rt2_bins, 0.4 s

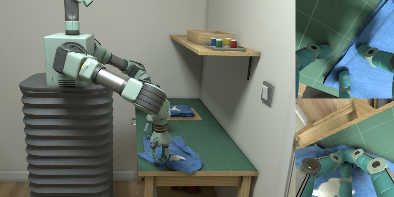R 428 -152 34, 7 1 -100, -55 84 -3, 0, tips 0 -5 147, 6 2 148, -8 6 146. L 421 165 19, 0 0 -100, 88 -48 0, 42, tips 0 29 147, 25 -15 146, -25 -15 147. Base. Camera 277 -1345 672, 6 96 -28, 100 -6 3

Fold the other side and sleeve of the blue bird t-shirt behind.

0 128 128 128 128 128 128 189 128 128 128 128 128 128 128 128 128 128 128 124 128 128 128 180 128 128 128 128 128 128 128 128 128 128 128 128
